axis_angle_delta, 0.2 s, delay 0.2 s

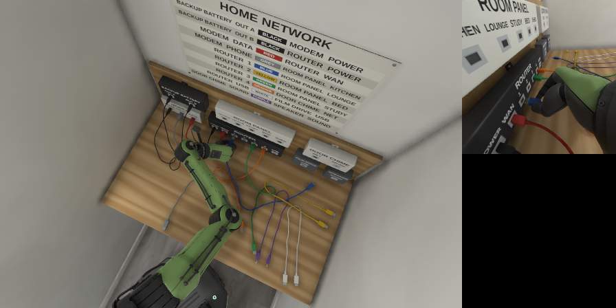R 370 -658 869, 25 -60 -76, -91 -41 3, 4, tips 17 34 124, 16 60 125, 6 45 62, -10 43 55. Base. Camera 26 -393 2063, 24 -19 -95, -63 -78 -1

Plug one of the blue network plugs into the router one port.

position: 0.2 -0.6 0.1; rotation: 0.51 0.71 0.49 1.5; gripper: 0.0; thumb: 0.1 1.3 -0.4; index: 0.2 -1.3 -0.4; middle: 0.0 -0.1 0.0; ring: 0.0 -0.1 0.1
base: 0.0 0.0 0.0
